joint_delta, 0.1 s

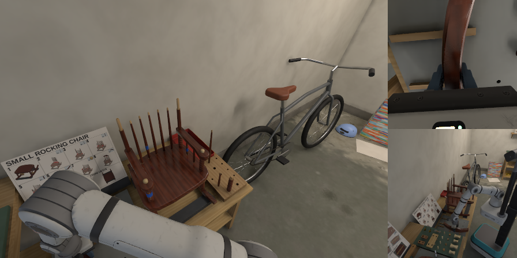R joints -66 61 92 0 27 43, 293 518 60, 0 0 -100, 40 -92 0, 30. Torso joints 485. Base. Camera 7 134 906, 75 -16 -64, -20 -98 0

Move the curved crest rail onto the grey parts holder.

R500516494500488499470 B500500500
